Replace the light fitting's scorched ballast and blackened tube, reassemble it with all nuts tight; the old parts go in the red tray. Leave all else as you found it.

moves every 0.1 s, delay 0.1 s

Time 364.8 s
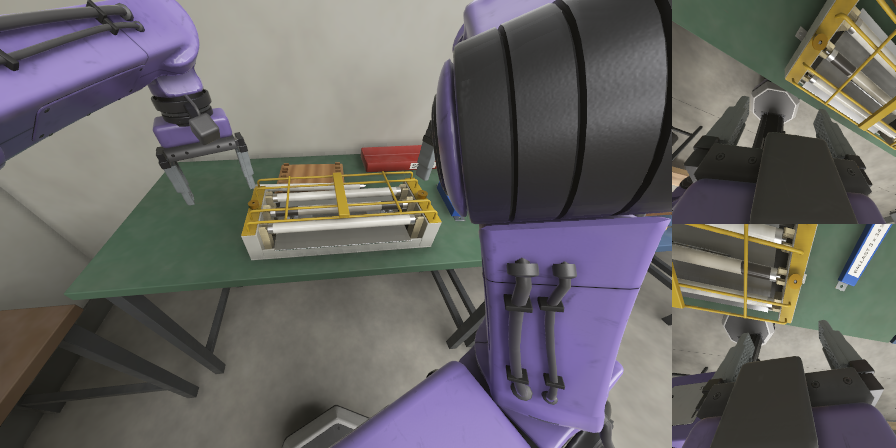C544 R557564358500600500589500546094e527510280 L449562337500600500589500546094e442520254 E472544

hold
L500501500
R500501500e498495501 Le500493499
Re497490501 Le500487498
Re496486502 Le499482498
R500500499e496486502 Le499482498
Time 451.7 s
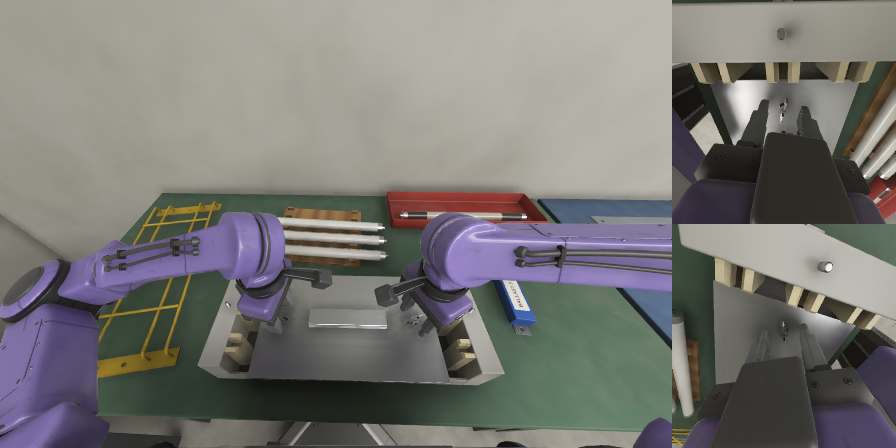C546 R540609295500600500542500409043e617537267 L475609296500600500525500597043e395582293 E500546

hold
hold
R500500500500500500460 L500500500500500500460
R500501500500500500460 L500500500500500500460
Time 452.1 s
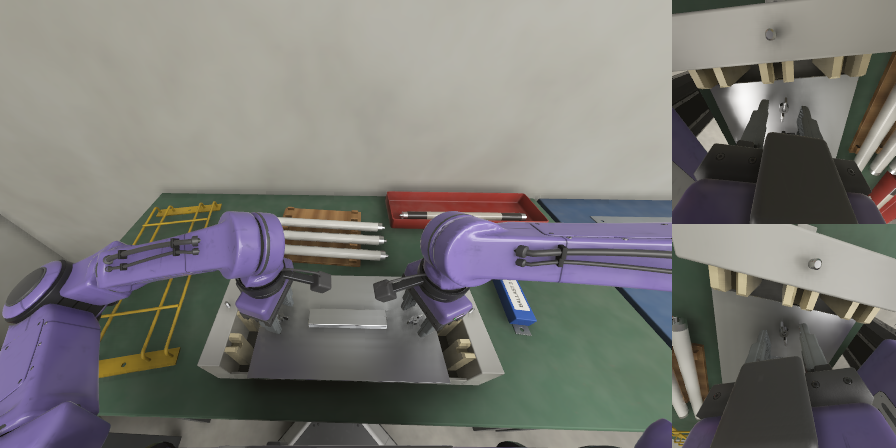C546 R540609295500600500538500408042e617536266 L475609296500600500529500596043e396583293 E500546

R500501500500500500472 L500500500500500500460
hold
R500500499500497500500 L500500500500497500500
R500500499500486500500 L500500500500486500500
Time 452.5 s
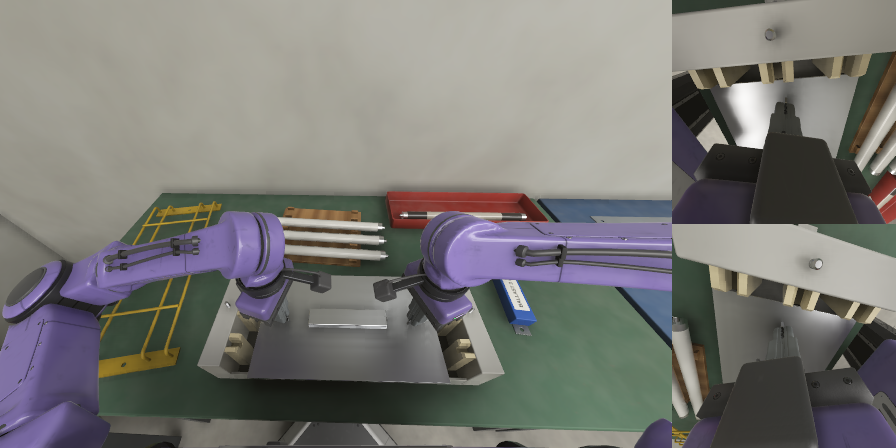C546 R540609295500600500539500408003e617536266 L475609296500600500529500596003e396583293 E500546

R500500499500471500500e504510506 L500500500500471500500e497491499
R500500499500454500500 L500500500500454500500
R500500499500442500500e507519510 L500500500500442500500
R500500499500434500500 L500500500500435500500
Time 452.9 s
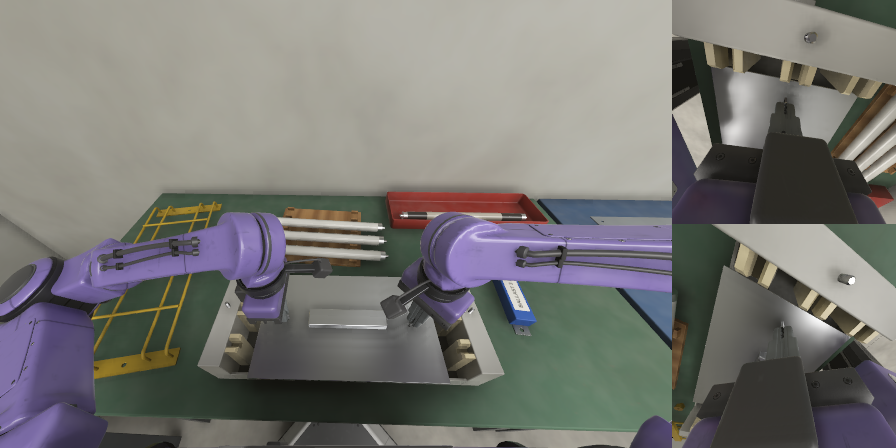C546 R540609295500600500569500428003e618539268 L475610296500600500492500600003e395580293 E500546

R500500499500432500500e506520509 L500500499500432500500e494475495
R500500499500431500500 L500500499500432500500
R500500499500431500500e504519508 L500500499500432500500e496477495
R500500499500430500500 L500499499500432500500
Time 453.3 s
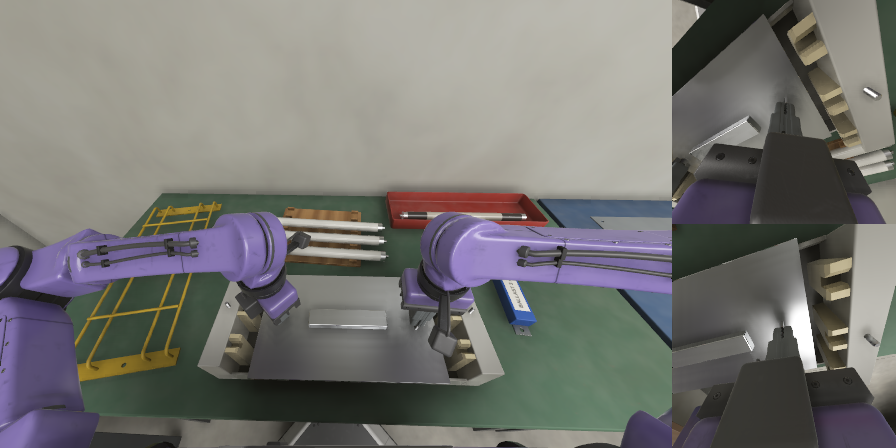C546 R540609295500600500600500500003e620545271 L475610296500600500422500563003e393571291 E500546

R501500499500431500500e503518508 L500499499500431500500e499477493
R501500499500431500500 L500499499499431500500
R501499499500431500500e503517507 L500499499499432500500
R501499499500431500500 L500499499499432500500
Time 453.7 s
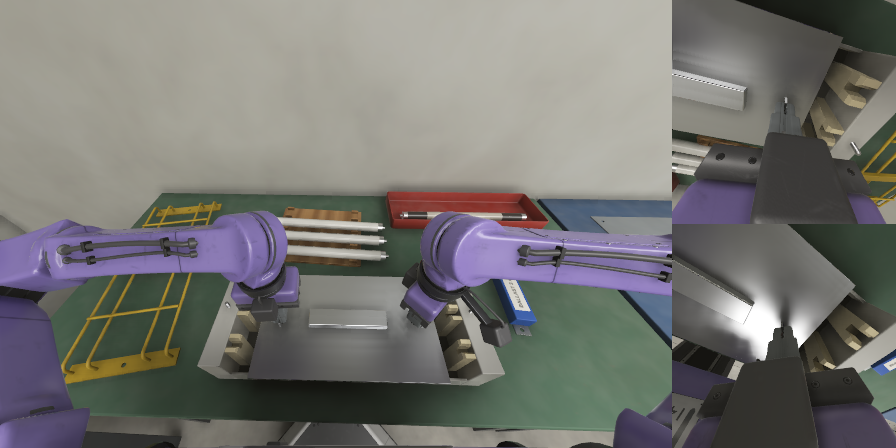C546 R540609295500600500567500574003e621551273 L475609296501600500401501485003e392563289 E500546

R501499499500431500500 L500499499499432500500e499478492
R501499499500431500500 L501499499499431500500
R501499499500431500500e501517506 L501499499499431500500e502480493
R501499499500432500500 L501499499499431500500
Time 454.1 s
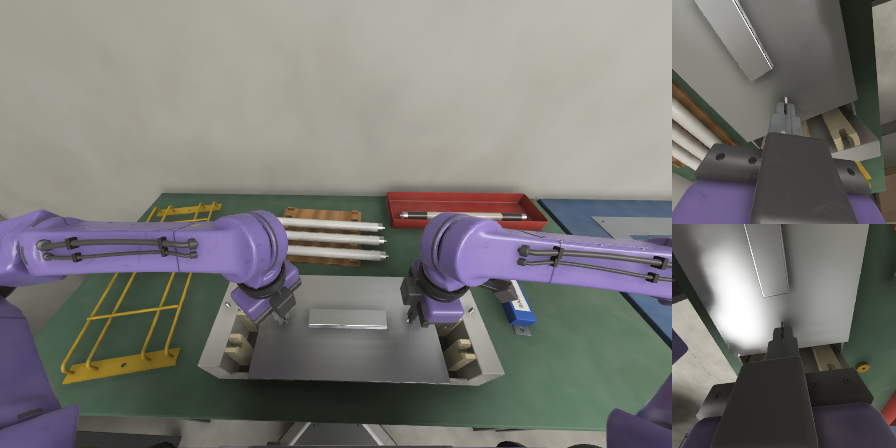C546 R540609295500600500490500600003e622556276 L475609296500600500444500417003e391554286 E500546

R501499499500432500500 L501499499500432500500e502478491
R501499499500432500500 L501498499500432500500
R501499500500431500500e500517505 L501498500500432500500e503479491
R501499500500431500500 L501498500500432500500
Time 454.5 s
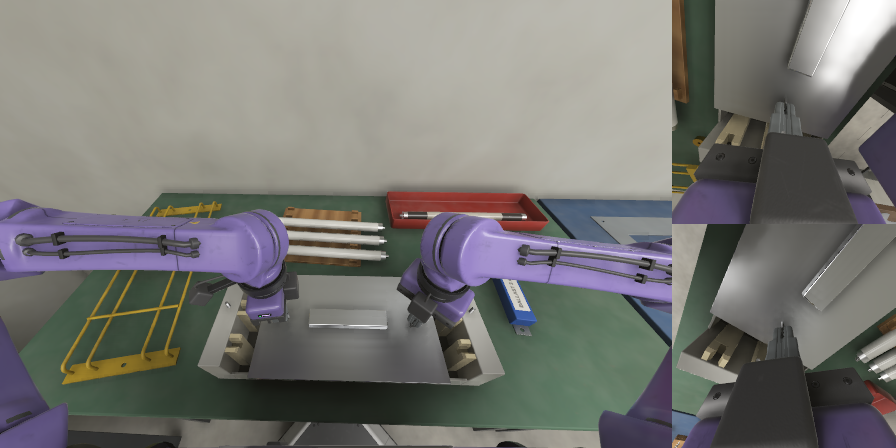C546 R540609295500600500421500561003e622561277 L475609296500600500523500403003e393546283 E500546

R501499500500431501500 L501498500500431500500
R501499500500432501500e499517505 L501498500500431500500e506476487
R501498500500432501500 L501498500500431500500
R500498500500432500500 L501498500500432500500e508477486
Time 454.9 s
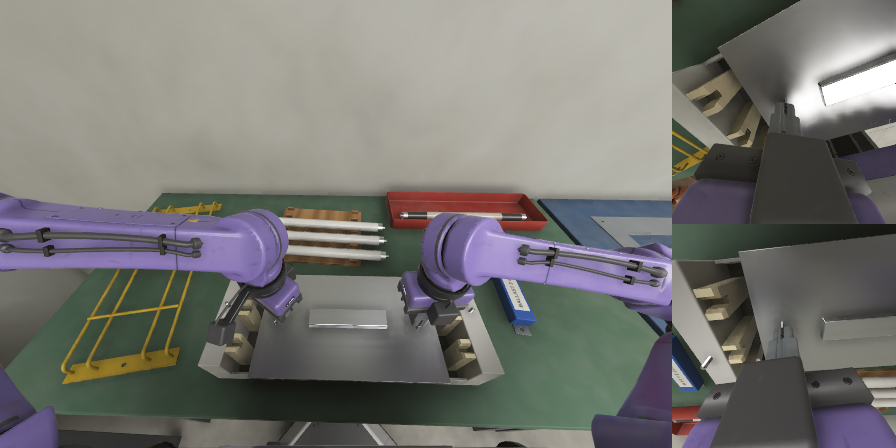C546 R540609295500600500402500483003e621567279 L475609296500600500587500451003e394538279 E500546

R500498500500431500500 L500498500500432500500
R500498500500431500500e496519506 L500498500500432500500e511474484
R500498500500431500500 L500498500500432500500
R500498500500432500500 L500498500500432500500e516473481
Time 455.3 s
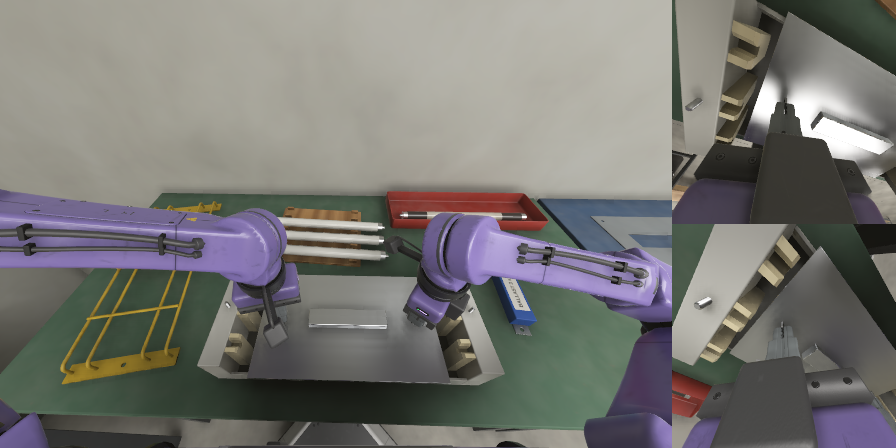C546 R540609295500600500446500416003e620573281 L475609296500600500595500531003e397530274 E500546

R500498499500433500500 L500497500500433500500e518474480
R500498499500441500500 L500497500500440500500
R500498499500452500500 L500497500500451500500e515481484
R500498499500470500500 L500497500500470500500
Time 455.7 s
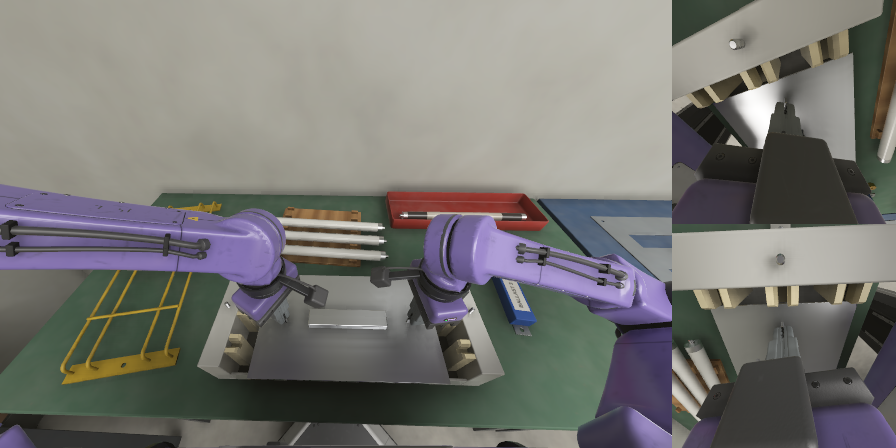C546 R540609295500600500526500403003e618581283 L475609296500600500541500591003e405519266 E500546

R500498499500485500500 L500497500500486500500
hold
hold
hold
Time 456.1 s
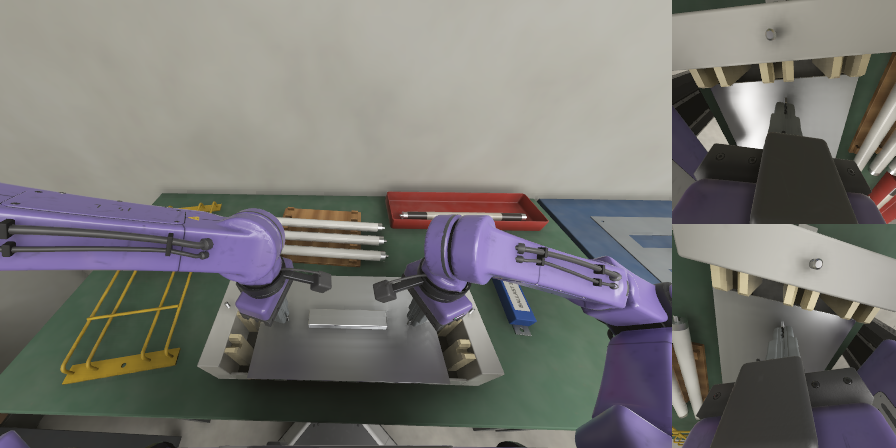C546 R540609295500600500539500408003e618582284 L475609296500600499529500596003e406517265 E500546

R500498499500500500540 L500497500501500500540
hold
hold
hold
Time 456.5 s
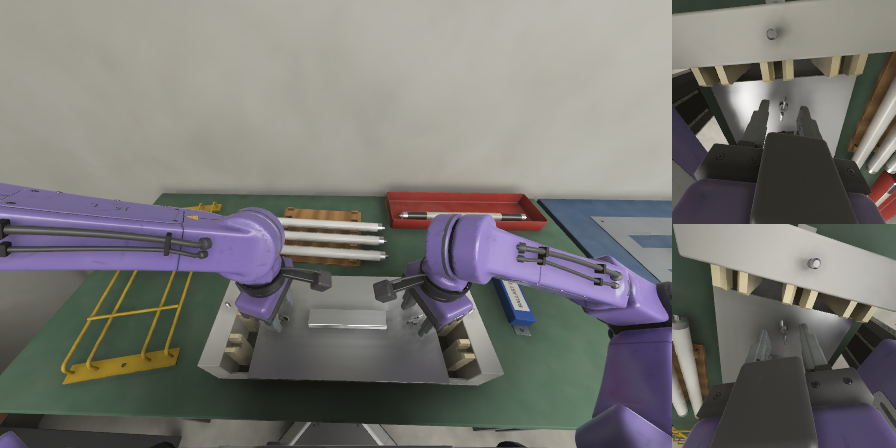C546 R540609295500600500539500408043e618582284 L475609296500600500528500596043e406517265 E500546

R500500501500503500500 L500501500499503500500
R500500500500514500500 L500501500499514500500
R500500500500529500500e503494498 L500500499500529500500e490512510
R500500500500546500500 L500500499500546500500
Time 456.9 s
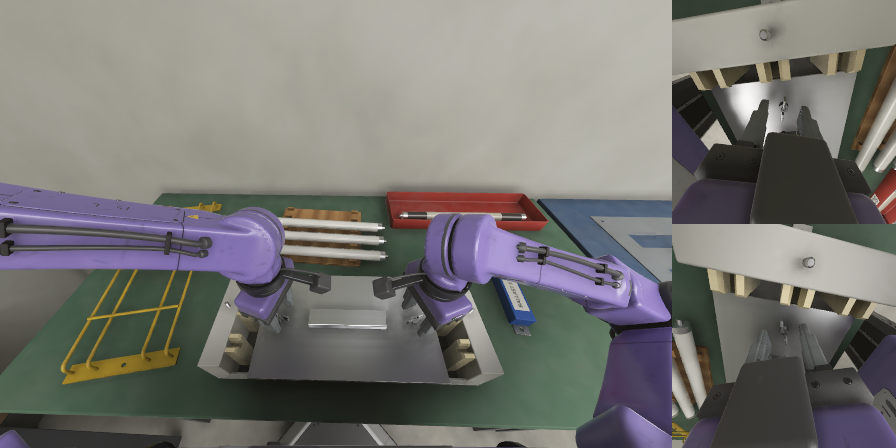C546 R540609295500600500530500405043e618581284 L475609296500600500537500593043e405518265 E500546

R500500500500558500500 L499500500500558500500e481525519
R500500500500565500500 L499500500500565500500
R500500500500567501500e505481494 L500500501500568500500e483529520
R500500500500568501500 L500501500500568500500
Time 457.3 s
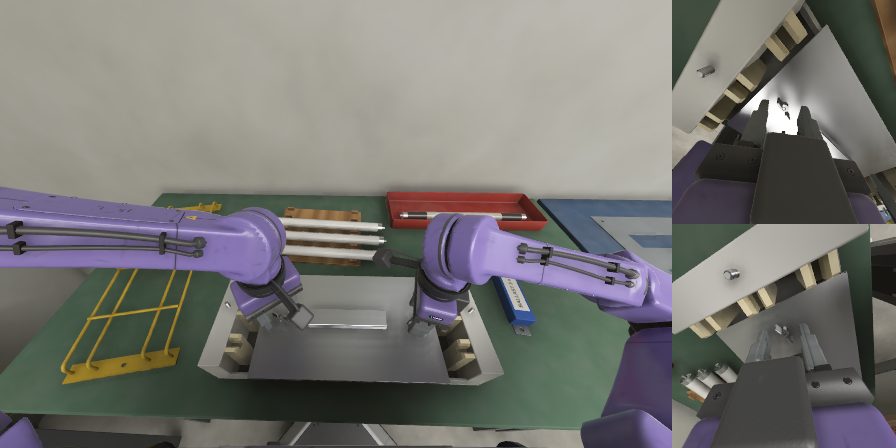C546 R540609295500600500463500407043e620576282 L475609296500600500588500548043e400525271 E500546

R500500499500568500500 L500501500500568500500e487528518
R500500500500569500500e503483495 L500500500500568500500
R500500500500569500500 L500500500500568500500
R500500500500568500500 L500500500500568500500e492525513
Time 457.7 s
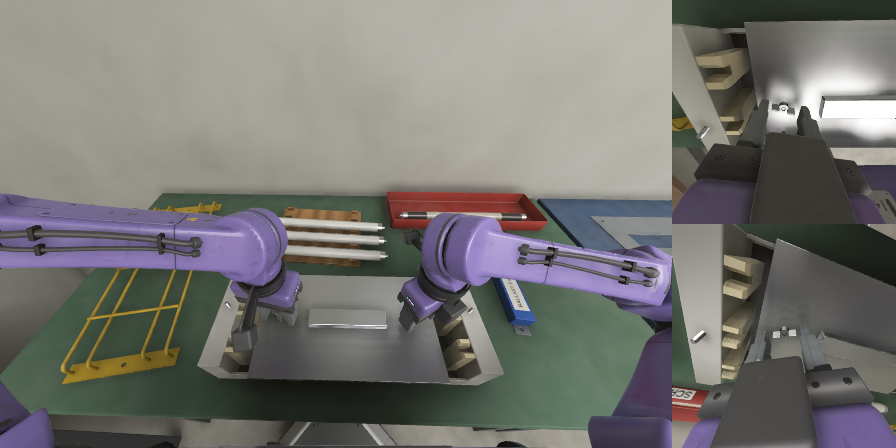C546 R540609295500600500407500464043e621569280 L475609296500600500595500468043e395535277 E500546

R500499500500568500500 L500500500500568500500
R500500500500568500500e501485495 L500500500500568500500e494525512
R500500500500568500500 L500500500500568500500
R500500500500568500500 L500501500500568500500e497524512
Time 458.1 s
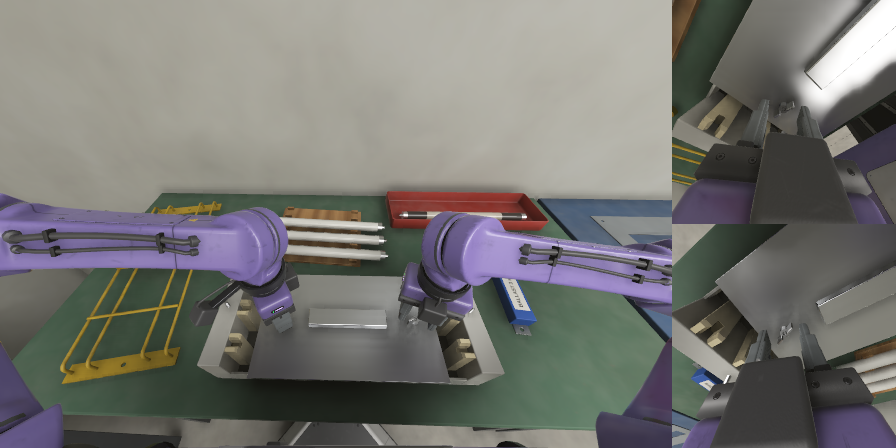C546 R540609295500600500410500545043e621563278 L475609296500600500541500409043e393543281 E500546

R500500500500568500500e501486495 L500501500500569500500
R500500500500569500500 L500501500500569500500
R500500500500569500500 L500500500500568500500
R500500500500569500500e499485494 L500500500500568500500e498523509
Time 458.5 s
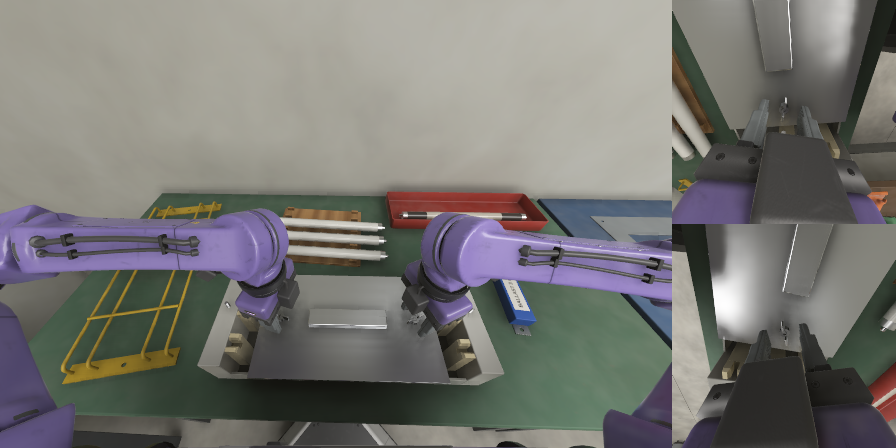C546 R540609295500600500472500596043e622558276 L475609296500600499460499408043e392551285 E500546

R500499500500568500500 L500500499500568499500
R500500499500568500500e499487495 L500501500500568499500
R500500500500568500500 L500500500500568500500
R500500500500568500500 L500500500501568500500e501523507
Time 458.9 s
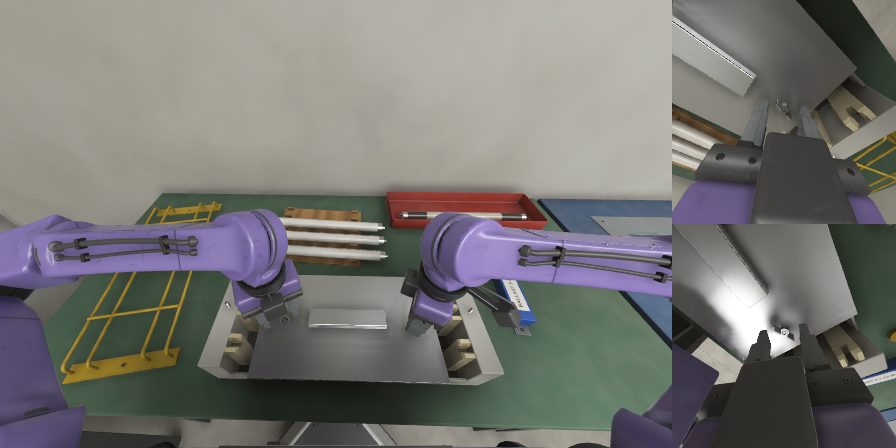C546 R540609295500600500560500580043e621552274 L475609296500600499403500476043e391561288 E500546

R500500500500568501500 L500500500501569500500
R500500500500569501500e498485492 L500501499500569500500e503527506
R500500500500569500500 L500501500500569500500
R500500500499568500500e496484493 L500501500500568500500e505527507
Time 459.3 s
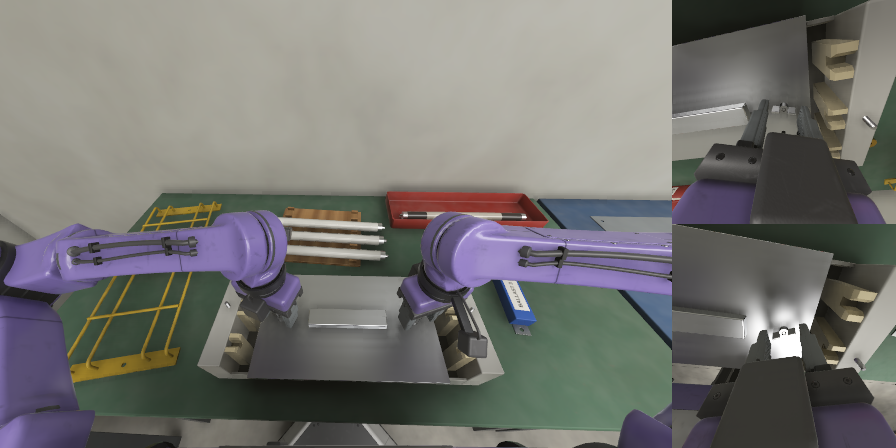C546 R540609295500600500598500520043e620547272 L475609296500600500412500547043e392567290 E500546

R500500500499568500500 L500500500500568500500
R500500500500568500500e495484492 L500500500500568500500
R500500500500567500500 L500500500500567500500
R500500499500559500500e495484492 L500500500500559500500e507525504
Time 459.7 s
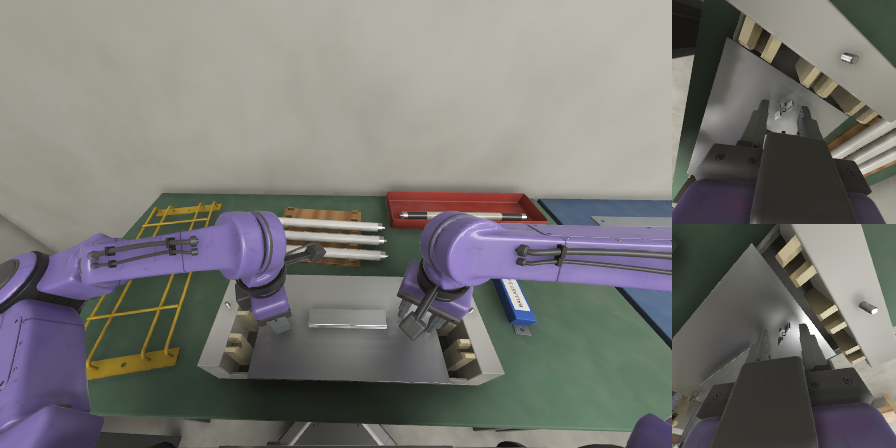C546 R540609295500600500581500441043e619541269 L475609296500600500475500597043e394576292 E500546

R500500500500548500500 L500500500500548500500
R500500500500530500500 L500500500500530500500
R500500500500515500500
hold
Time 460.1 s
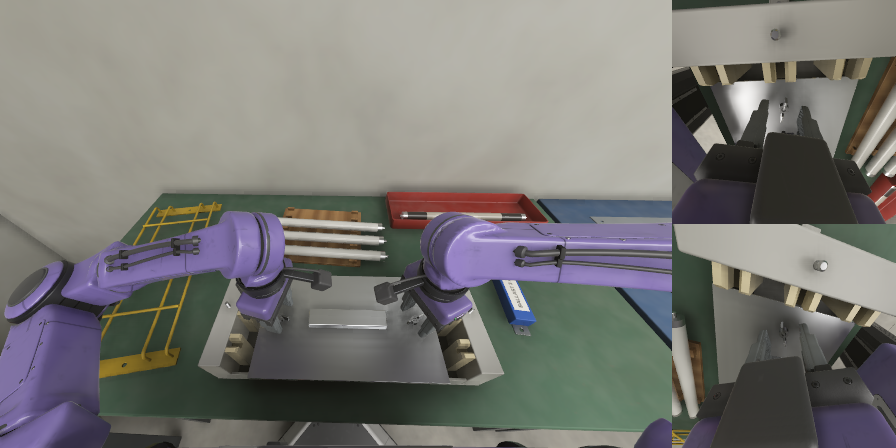C546 R540609295500600500540500408043e617536267 L475609296500600500528500596043e396583293 E500546

hold
hold
R500499500500499500460 L500500500500500500460
R500499500500500500460 L500501499500500500460
R500499500500500500463 L500501499500500500460
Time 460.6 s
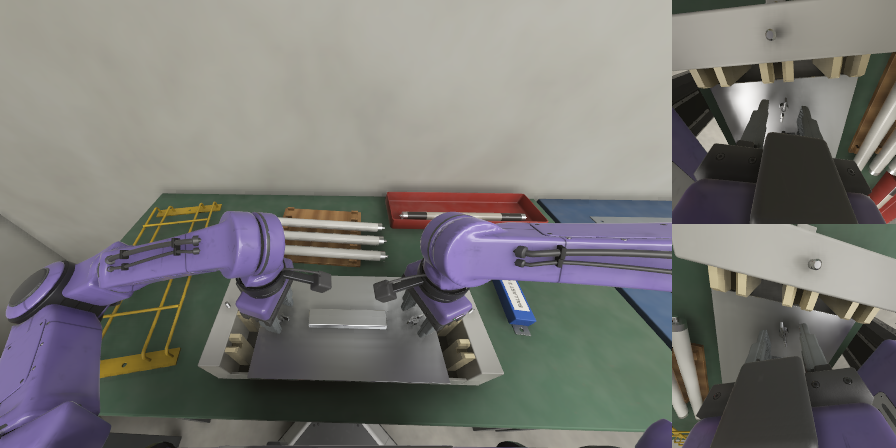C546 R540609295500600500538500408037e616536266 L475609296500600500529500596041e396583294 E500546

hold
R500500499500498500500 L500500499500498500500
R500499499500487500500e502506503 L500500499500487500500
R500499499500473500500 L500500499500474500500
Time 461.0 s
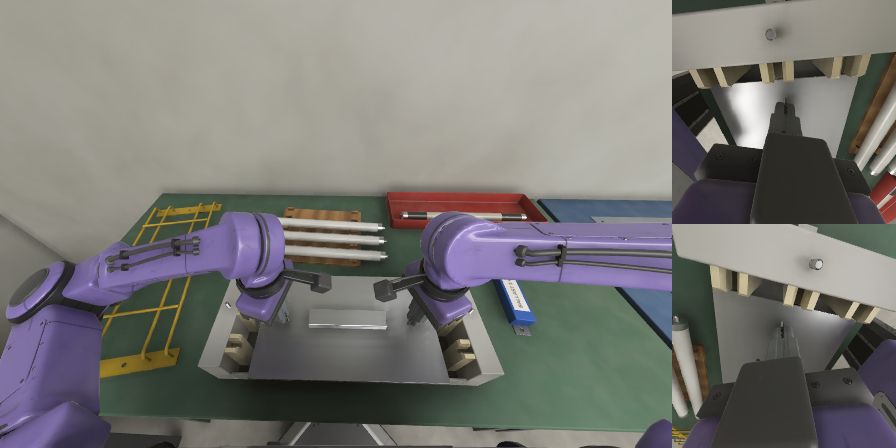C546 R540609295500600500539500408003e617536266 L475610296500600500529500596003e396583293 E500546

R500499499500457500500e506515507 L500500499500458500500
R500499499500446500500 L500500499500447500500
R500499499500439500500e506519509 L500500499500440500500e494477496
R500499499500436500500 L500499499500438500500
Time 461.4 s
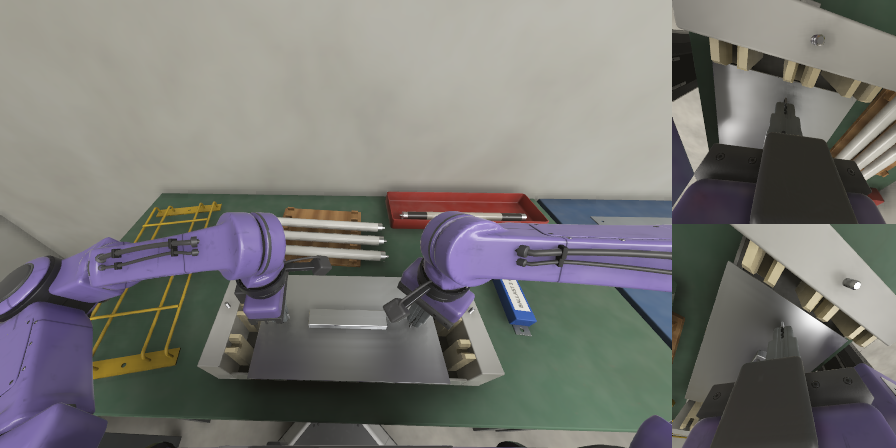C546 R540609295500600500574500433003e618540268 L475609296500600500486500599003e394578292 E500546

R500499499500436500500 L500499499500437500500e495477495
R500498499500436500500 L500499499500437500500
R500498499500436500500e504517508 L500499499500437500500
R500498499500436500500 L500499499500438500500
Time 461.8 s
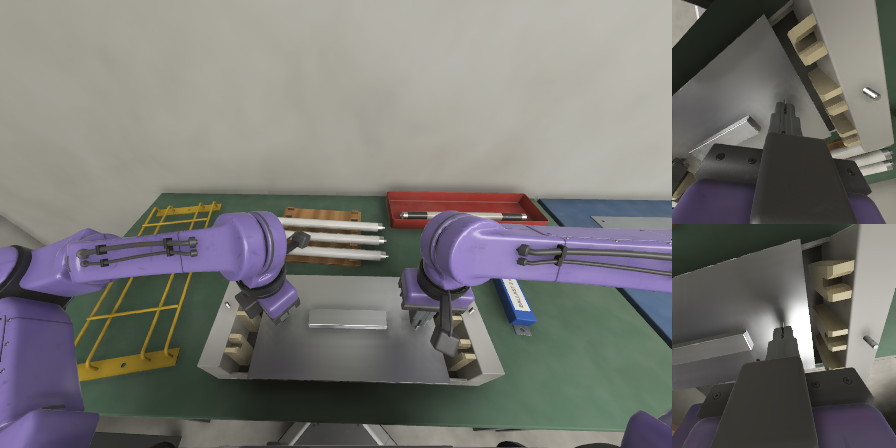C546 R540609295500600500600500503003e620545271 L475609296500600500422500563003e392570291 E500546

R500498499500436500500 L500499499500438500500e498478494
R501498499500436500500 L500499499500437500500
R501498499500436500500e503516506 L500499499500437500500e499481494
R501497499500436500500 L500498499500437500500
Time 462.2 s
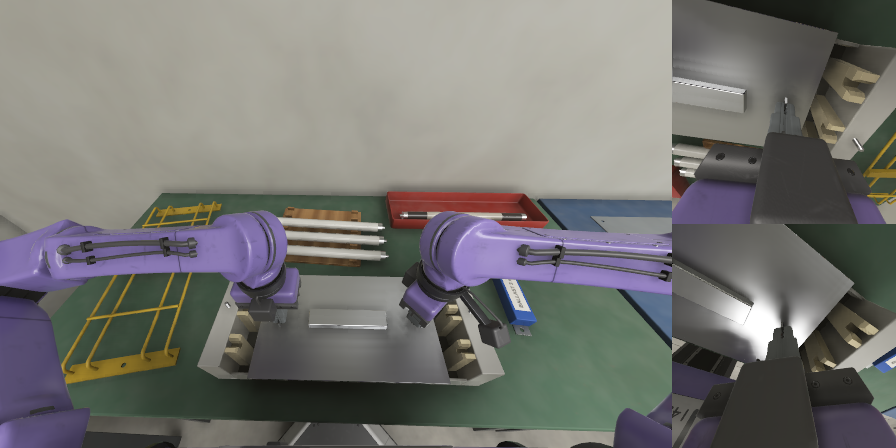C546 R540609295500600500570500572003e621551273 L475609296500600500400500492003e391562288 E500546

R501497499500436500500 L500498499499438500500
R501497499500438500500e502514505 L500498499499437500500e501480493
R501497499500445500500 L500498499500437500500
R501497499500455500500 L501498499500437500500
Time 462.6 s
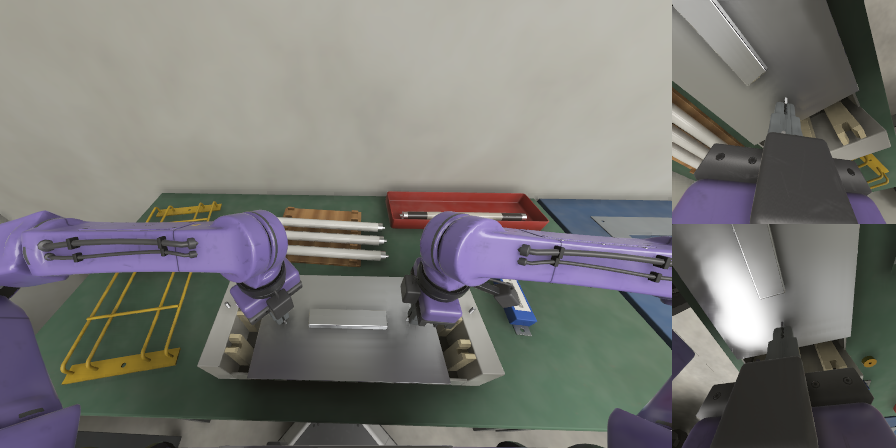C546 R540609295500600500500500600003e621556275 L475609296500600500433500426003e391554286 E500546

R500499499500472500500 L501498499500438500500e502480492
R500500500500486500500 L501498499499439500500
L501497499499446500500
L500498500500456500500e502485493
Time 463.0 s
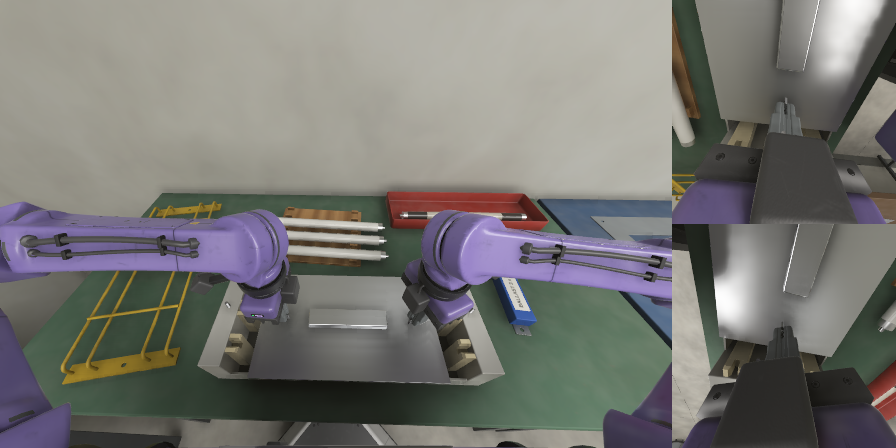C546 R540608295500600500460500592003e622558276 L475609296500600500502500400003e392547283 E500546

L500499500500472500500
hold
hold
hold
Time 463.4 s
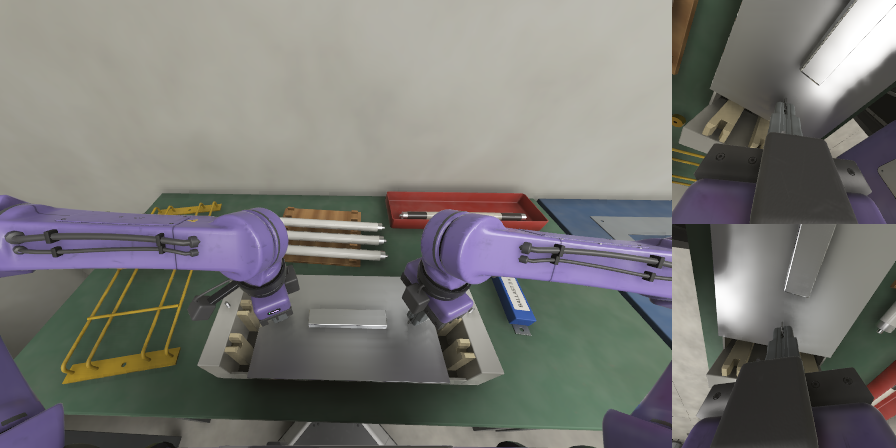C546 R540608295500600500459500591003e621558277 L475609296500600500541500409003e393544282 E500546

hold
R500494499 L500494499
R501488501 L500487500
R504480511500504500500 L496474502500501500500
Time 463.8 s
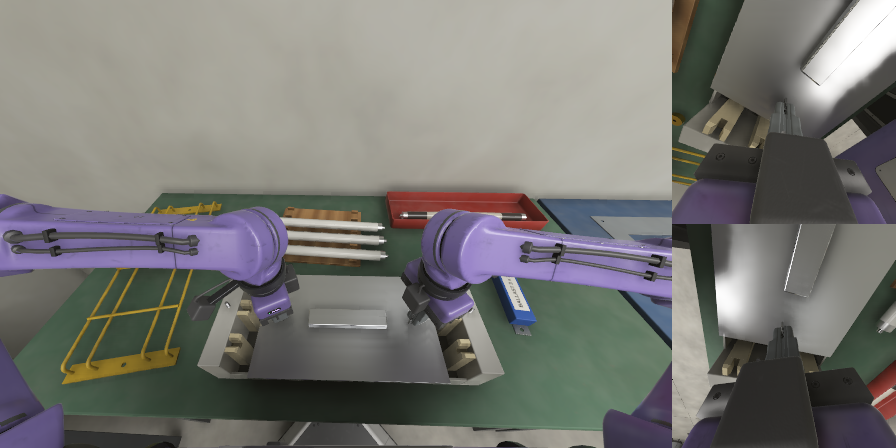C546 R540607295500600500459500591003e621558277 L475608296500600500542500409003e393543282 E500546

R507477524500508500500 L490465505500503500500
R511486540500513500500e498499502 L477462512500507500500e483501481
R514498552500516500500e498506506 L464467519500512500500
R516511558500518500500e497511509 L453477525500515500500
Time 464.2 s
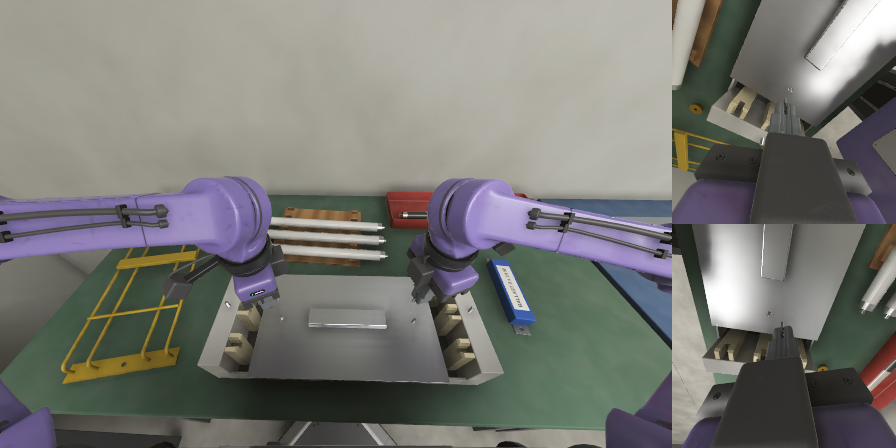C546 R542601304500600499469500595003e621556276 L470596299501600500537500407003e390541277 E500546

R517518560501519500500e495511511 L447487528500517501500
R517524558501518499500e494512513 L445498528500518501500
R517528554501517499500 L445507528500518501500
R513533543501514500500 L449521526500516501500
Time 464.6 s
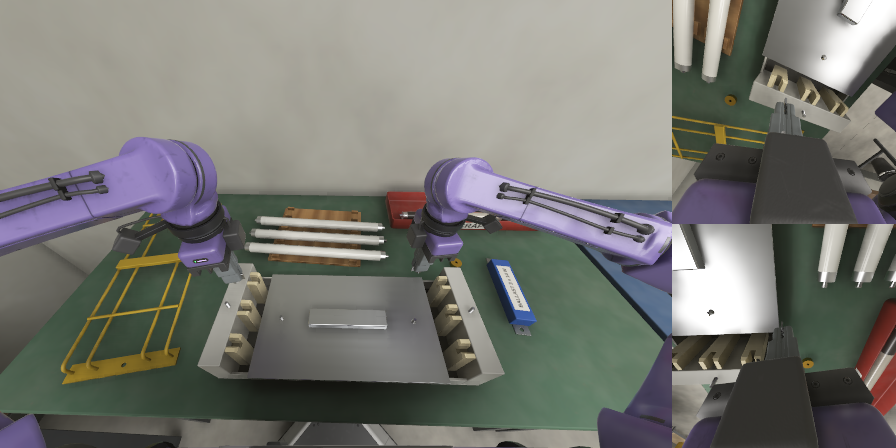C546 R548607324500600499491501600003e619559280 L452592308501600500517500402003e380549269 E500546

R509534530501510500500 L454533524500514501500
R505528516 L465546518500511501500
R502520507 L475553512501509501500
R501510502 L486552506
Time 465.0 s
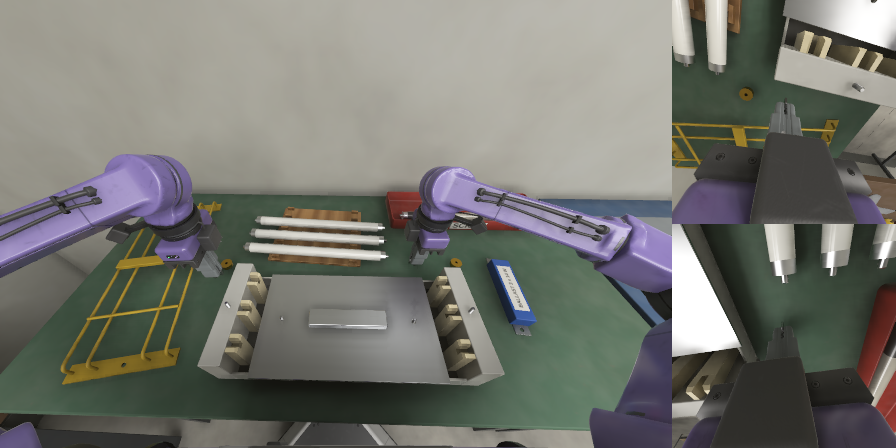C546 R551618334500600499502501600003e618564283 L437606316501600499500499400003e373561262 E500546

R500505500501500500521 L493545503
L497533501
L499522500
L500511500
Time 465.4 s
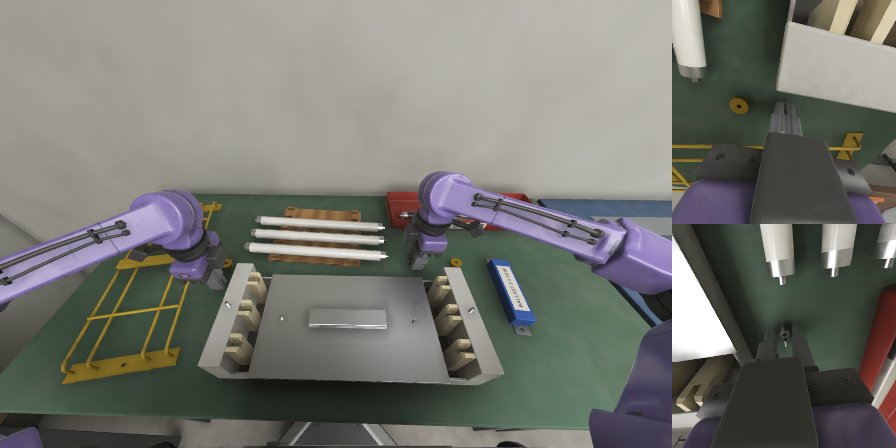C546 R551620335500600500502500600024e618565283 L435618317500600500498500400003e372565261 E500546

L500504500500500500521
hold
hold
hold
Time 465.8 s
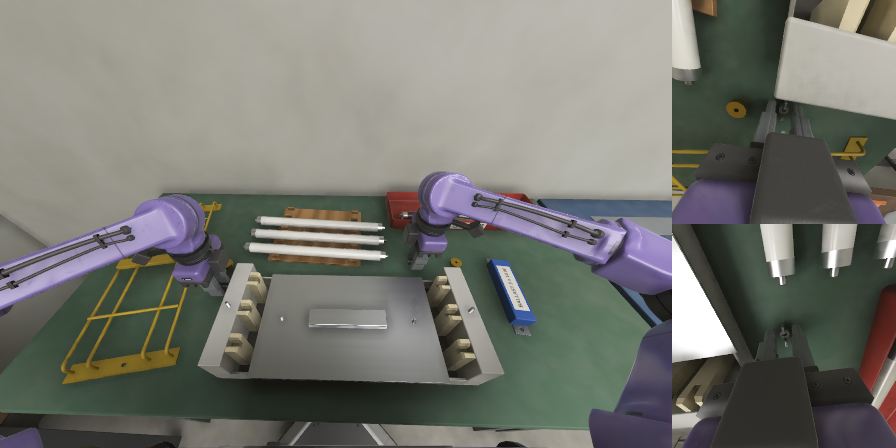C546 R551620335500600500502500600024e618565283 L435620317500600500498500400024e372566261 E500546

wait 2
R500494500 L500494500
R501486499 L501486500
R503472497e500490497 L503472499
R507461494e503488493 L506459498
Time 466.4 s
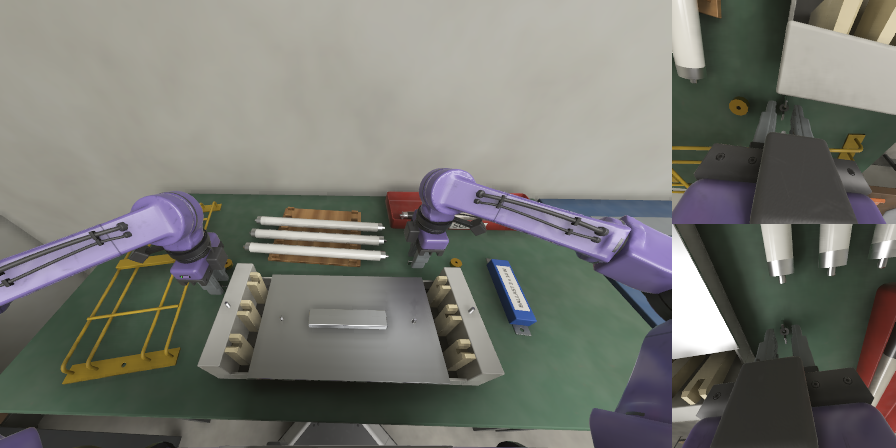C546 R551617334500600500502500600024e618564283 L435617317500600500498500400024e372566261 E500546

R514453487 L514449495e507482509
R522451479 L524446493500500500526e511477515
R531456471 L538454489
R538464465499500500500 L549465485
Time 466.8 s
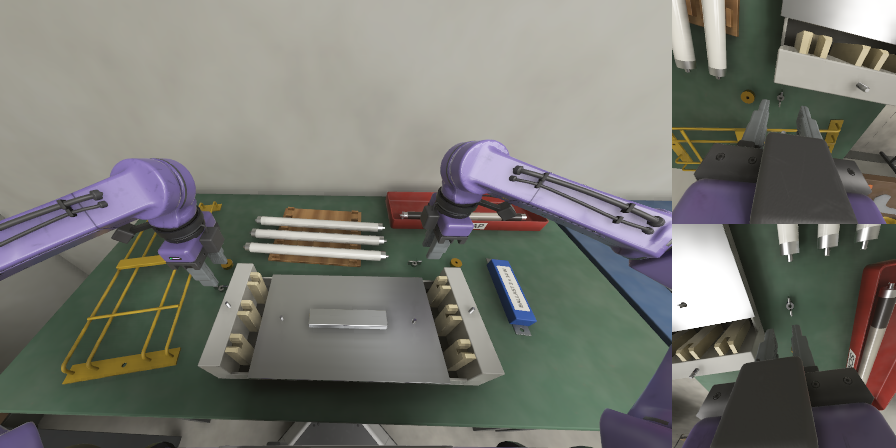C546 R558599328500600501502499600024e623558275 L442598315500600501498501400050e376557266 E500546

R543475460 L557481483
R546482458 L561492482
R547486456 L563501481e535476533
R546488456 L563506481e539480534
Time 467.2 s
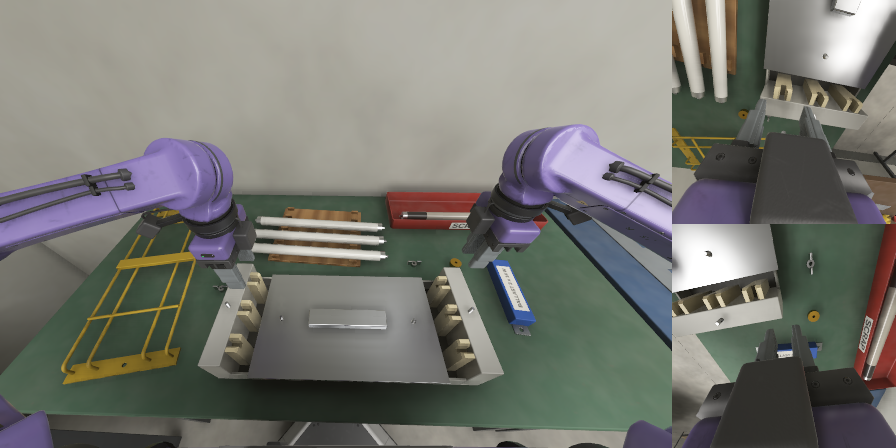C546 R573591314499600501502499600024e631561258 L463593309500600500498500400050e386546276 E500546

R543490459 L563508481e543482534
R539492464 L563508481e547482532
R530494472 L564509481e551483530
R521496481 L563511481e554486528
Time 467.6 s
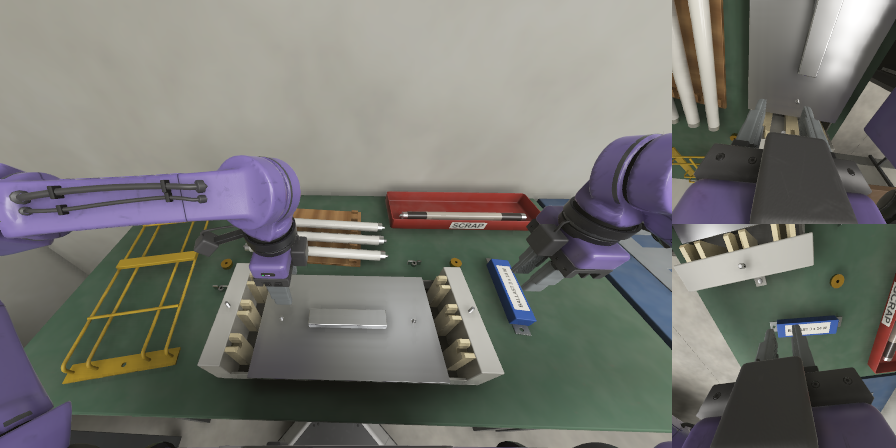C546 R586588302499600501502499600024e635568246 L482595303499600500498500400050e398541285 E500546

R511498490 L562515482e556490525
L557521484e554497523
L543530488
L528536492
